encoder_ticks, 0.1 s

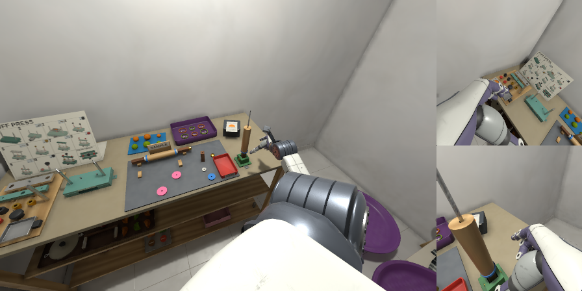R joints -25 24 51 108 27 -52 65, 356 -655 165, 67 6 -74, 11 -99 2, 71, tips 15 -12 123, 15 105 124, 6 43 74, -10 40 66, -21 40 59. L joints 33 52 4 123 61 -88 90, 540 297 466, 39 -71 -58, -79 -58 18, 96, tips 15 12 123, 21 -106 124, 4 -106 125, -13 -107 122, -28 -104 102. Torso joints 805. Base. Head -49 42. Camera 105 -63 723, 49 -56 -67, -75 -66 0
1765,2319,2627,3279,2359,1456,2791,71,15,-12,123,15,105,124,6,43,74,-10,40,66,-21,40,59,2425,2638,2089,3447,2738,1047,3073,96,15,12,123,21,-106,124,4,-106,125,-13,-107,122,-28,-104,102,805,0,0,2048,1493,2531

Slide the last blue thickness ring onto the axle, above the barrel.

1759,2320,2623,3287,2358,1455,2784,56,16,3,124,15,93,125,6,43,74,-10,40,65,-21,40,59,2424,2638,2089,3447,2738,1047,3073,96,15,12,123,21,-106,124,4,-106,125,-13,-107,122,-28,-104,102,805,0,0,2048,1493,2531
